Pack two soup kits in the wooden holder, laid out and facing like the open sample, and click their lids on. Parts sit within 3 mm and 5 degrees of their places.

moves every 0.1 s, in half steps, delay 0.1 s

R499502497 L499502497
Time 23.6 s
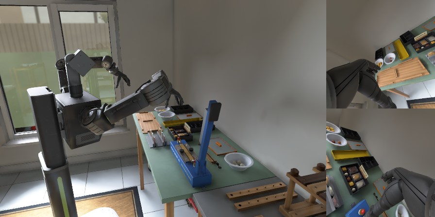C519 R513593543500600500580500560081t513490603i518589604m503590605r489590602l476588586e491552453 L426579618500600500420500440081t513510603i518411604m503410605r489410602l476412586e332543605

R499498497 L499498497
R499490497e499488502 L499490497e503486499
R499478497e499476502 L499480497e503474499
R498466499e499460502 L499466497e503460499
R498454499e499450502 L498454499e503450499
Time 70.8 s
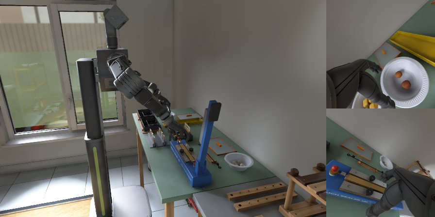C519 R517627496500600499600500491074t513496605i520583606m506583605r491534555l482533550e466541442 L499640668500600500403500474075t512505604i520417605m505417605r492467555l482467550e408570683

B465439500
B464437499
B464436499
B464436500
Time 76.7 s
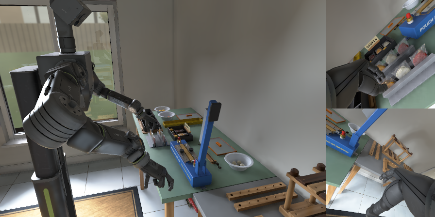C519 R493627406500600500600500490074t513496605i520583606m506583605r491534555l482533550e442541353 L476648575500600500403500474006t513470604i520452606m505451606r492466556l482467550e386577590

Lt500497499i499503499m500502499r500500498l500500498
Lt500496499i499504499m500503499r500500498
Lr500500498l500500498
Lr500499498l500500498
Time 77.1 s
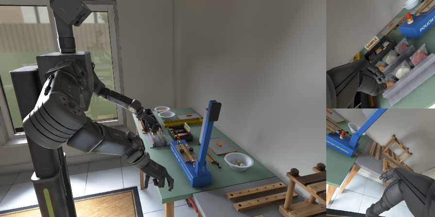C519 R493627406500600500600500490074t513496605i520583606m506583605r491534555l482533550e442541353 L476648575500600500403500474001t512468604i519455605m505454605r492466554l482467548e386577590

hold
Lt501499500i500501500
Ll501500500
L498500499r500500501l501500501
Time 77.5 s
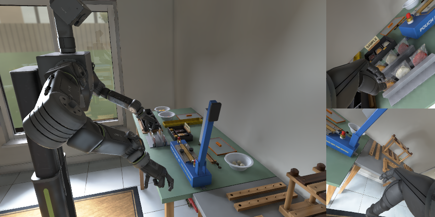C519 R493627406500600500600500490074t513496605i520583606m506583605r491534555l482533550e442541353 L476648575500600500403500474000t512468604i519456605m505455605r492466552l482467547e386577590

L497484501t500499500
L497466501l500500501
L497436501r500500501l500500501
L499410502
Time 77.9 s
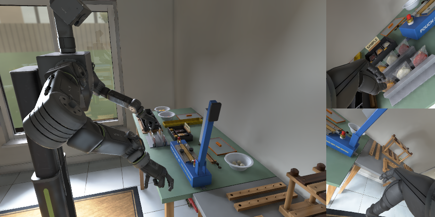C519 R493627406500600500600500490074t513496605i520583606m506583605r491534555l482533550e442541353 L476646575500600500403500474000t512468604i519456605m505455605r492466553l482467548e386575591

L499386510
L497376527499500504500l500500501
L495386559496498511500
L494408593494498517500r500501501
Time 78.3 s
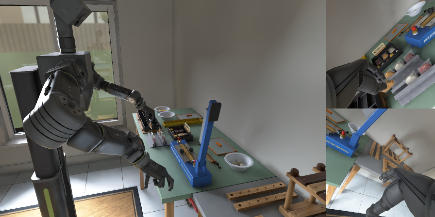C519 R493627406500600500600500490074t513496605i520583606m506583605r491534555l482533550e442541353 L476629577500600500403500474000t512468604i519456605m505455605r492466553l482467548e385566596

L493440622494498523500
L494466639494498525500
L493486647493496527500
L493500647494496525500
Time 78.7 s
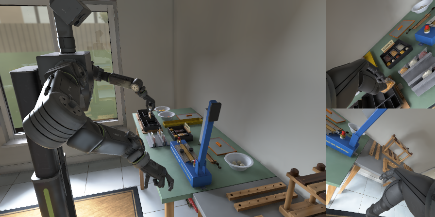C519 R493627406500600500600500490074t513496605i520583606m506583605r491534555l482533550e442541353 L475617594488599497404488473000t512468604i519456605m505455605r492466554l482467549e385554601

L492528637494496523500
L494556620495498522500
L494584587497498516500
L495596553499498510500
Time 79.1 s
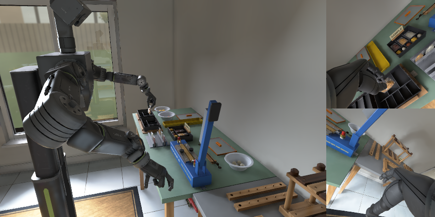C519 R493627406500600500600500490074t513496605i520583606m506583605r491534555l482533550e442541353 L474620616475597493408474472000t512468604i519456605m505455605r492466554l482467549e391557600

L496590524
L497570508501500503500
L498544499
hold
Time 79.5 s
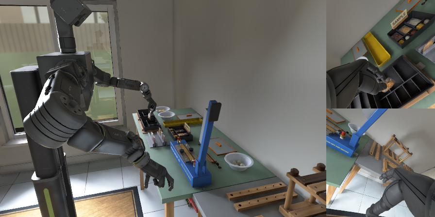C519 R493627406500600500600500490074t513496605i520583606m506583605r491534555l482533550e442541353 L473633623471595491409470472000t512468604i519456605m505455605r492466554l482467549e397565597

hold
L498504499
hold
L498502499
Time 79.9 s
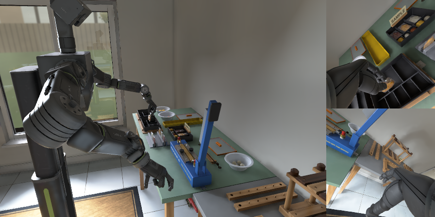C519 R493627406500600500600500490074t513496605i520583606m506583605r491534555l482533550e442541353 L473636623471595492409470472000t512468604i519456605m505455605r492466554l482467549e398566596

hold
hold
hold
hold
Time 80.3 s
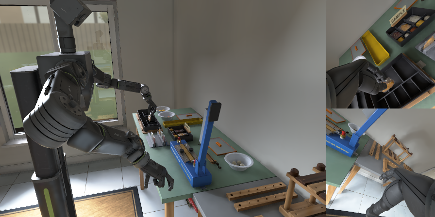C519 R493627406500600500600500490074t513496605i520583606m506583605r491534555l482533550e442541353 L473636623471595492409470472000t512468604i519456605m505455605r492466554l482467549e398566596

hold
L506512500500498500500
L511526499500496500500
L511546499
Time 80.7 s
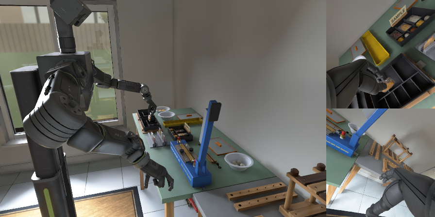C519 R493627406500600500600500490074t513496605i520583606m506583605r491534555l482533550e442541353 L473636623471595492409470472000t512468604i519456605m505455605r492466554l482467549e398566596

L506560500
L502558501
L500548500
L500530500501500496500
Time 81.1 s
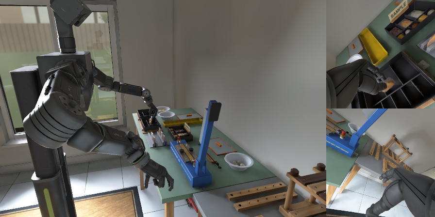C519 R493627406500600500600500490074t513496605i520583606m506583605r491534555l482533550e442541353 L475644623471595491410469470000t512468604i519456605m505455605r492466554l482467549e402571593

L500516500502500494500
L500508500502500494500
hold
hold
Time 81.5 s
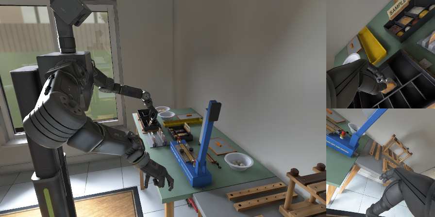C519 R493627406500600500600500490074t513496605i520583606m506583605r491534555l482533550e442541353 L475648623473596492409471470000t512468604i519456605m505455605r492466554l482467549e403573592

hold
L504504501503500491500t501500500
L506506502504500480500t500502500i501497500m500497500
L508508503507500473500t500507500i501492500m500492500r500500501l500500501
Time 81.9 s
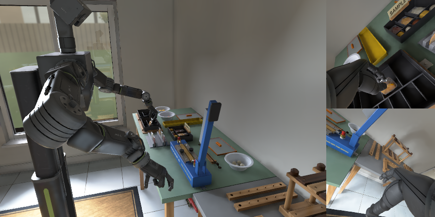C519 R493627406500600500600500490074t513496605i520583606m506583605r491534555l482533550e442541353 L475648623474596492409473470000t512468604i519456605m505455605r492466554l482467549e403573592

L508510503508500471500t500509500i500488500m500489501
L508510503507500473500t500508500
L508510503506500475500
L504508501504500480500m500498500
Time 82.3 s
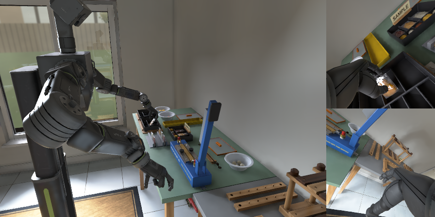C519 R493627406500600500600500490074t513496605i520583606m506583605r491534555l482533550e442541353 L477649624488599496406488469018t512476604i520446605m505445605r492466555l482467550e398574591

L502506501
L500504500502500494500
L500502500
L502498501
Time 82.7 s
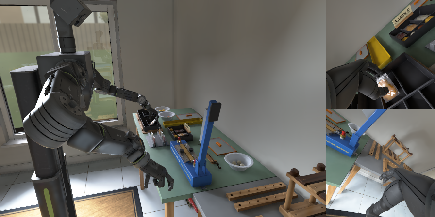C519 R493627406500600500600500490074t513496605i520583606m506583605r491534555l482533550e442541353 L479650624497600498405496469022t512478604i520444605m505443605r492466555l482467550e396575591

L502496501
L504492501
L504490501
L502480501e494480513
